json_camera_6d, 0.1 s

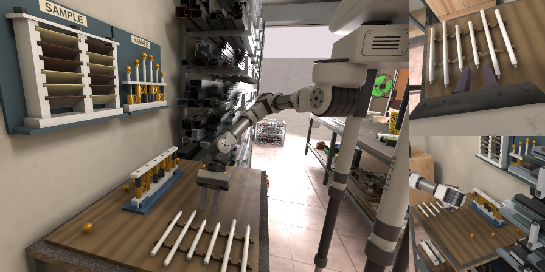R 9 234 666, -22 84 -50, -96 -10 26, 28. Base. Camera 447, 4 -97 -24
{"arm": {"position": [0.009, 0.234, 0.666], "rotation": [-0.163, -0.534, -0.830, -0.961, -0.104, 0.255], "gripper": 0.028}, "base": [0.000, 0.000, 0.000]}

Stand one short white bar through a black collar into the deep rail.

{"arm": {"position": [0.007, 0.243, 0.661], "rotation": [-0.163, -0.534, -0.830, -0.961, -0.104, 0.255], "gripper": 0.028}, "base": [0.000, 0.000, 0.000]}
